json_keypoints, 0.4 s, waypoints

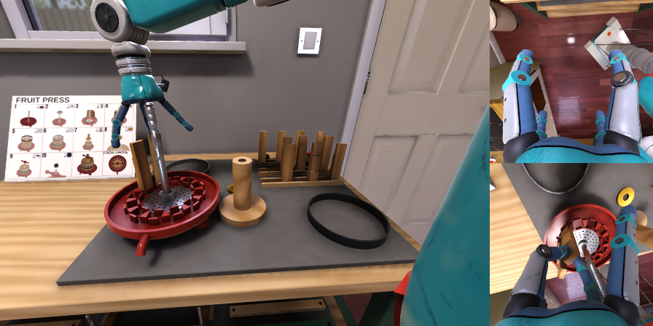R 578 -219 181, -7 -5 -100, -97 22 6, 5, tips 0 -10 122, 84 0 118, 0 8 122, -75 0 121. L 411 289 403, 0 0 -100, 0 -100 0, 126, tips 0 73 123, 73 0 123, 0 -73 123, -73 0 123. Base. Head -46 24. Camera 141 -66 297, 63 -66 -41, -72 -70 0
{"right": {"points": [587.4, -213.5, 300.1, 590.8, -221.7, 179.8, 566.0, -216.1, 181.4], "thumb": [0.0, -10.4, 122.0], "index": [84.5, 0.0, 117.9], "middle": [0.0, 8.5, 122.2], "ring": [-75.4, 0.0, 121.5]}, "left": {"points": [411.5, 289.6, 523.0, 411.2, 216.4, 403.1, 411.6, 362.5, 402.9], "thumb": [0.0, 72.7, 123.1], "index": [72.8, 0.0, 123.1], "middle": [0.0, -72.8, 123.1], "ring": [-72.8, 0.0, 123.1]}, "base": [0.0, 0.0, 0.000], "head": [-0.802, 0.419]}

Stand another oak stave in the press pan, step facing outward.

{"right": {"points": [575.0, -200.2, 292.6, 581.2, -213.1, 173.0, 561.7, -208.8, 173.2], "thumb": [0.0, 9.1, 108.5], "index": [85.0, 0.0, 117.4], "middle": [0.0, -19.2, 100.1], "ring": [-75.0, 0.0, 121.6]}, "left": {"points": [411.3, 289.4, 523.1, 411.0, 216.3, 403.2, 411.4, 362.4, 403.1]}, "base": [-0.2, 0.0, 0.000]}
